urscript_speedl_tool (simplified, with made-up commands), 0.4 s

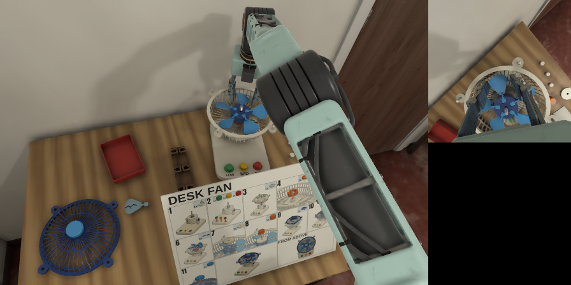R 122 665 656, 1 99 12, 98 1 -19, 57. Base. Camera 807, 4 81 58, 100 -4 0

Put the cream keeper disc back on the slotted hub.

speedl(in_tool([-0.009, 0.043, -0.138, 0.00, -0.21, -0.19]), a=5)
rq_move(123)
set_base([0.000, 0.000, 0.000])
